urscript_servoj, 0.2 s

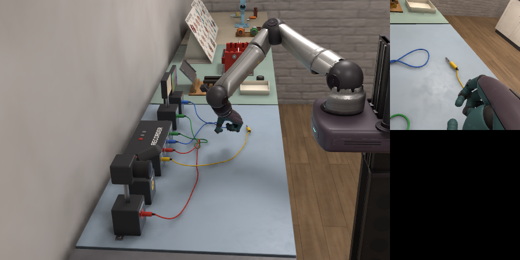R joints 50 75 64 105 87 -98 16, 464 -156 66, 28 -21 -94, -73 -68 -6, 12, tips 18 28 107, 17 66 108, 6 44 74, -10 40 66, -21 40 59. Torso joints 804. Base. Camera 363 1521 864, 12 -90 -42, -99 -11 -4
servoj([0.8682, 1.3046, 1.1137, 1.8339, 1.5207, -1.7026, 0.2831])
rq_move(224)
set_thumb([0.018, 0.028, 0.107])
set_index([0.017, 0.066, 0.108])
set_middle([0.006, 0.044, 0.074])
set_ring([-0.010, 0.040, 0.066])
set_little([-0.021, 0.040, 0.059])
set_torso([0.804])
set_base([0.000, 0.000, 0.0000])

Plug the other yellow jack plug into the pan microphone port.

servoj([0.9882, 1.2975, 1.0585, 1.8061, 1.6253, -1.7103, 0.3922])
set_index([0.018, 0.066, 0.108])
set_middle([0.006, 0.043, 0.074])
